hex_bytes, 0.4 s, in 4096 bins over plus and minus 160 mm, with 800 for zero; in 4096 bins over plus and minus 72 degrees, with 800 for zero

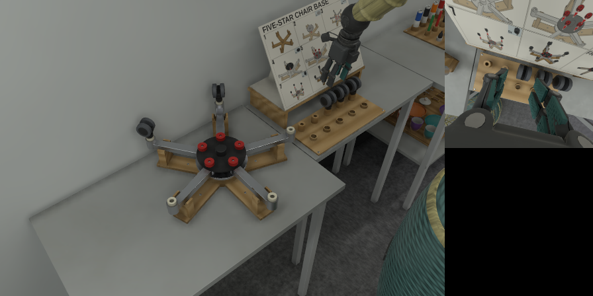R 343 845 1169, -11 99 13, 80 1 60, 53. Camera 1033, -3 71 70, 100 4 0

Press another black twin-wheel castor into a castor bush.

76D8BFA998098077E2869
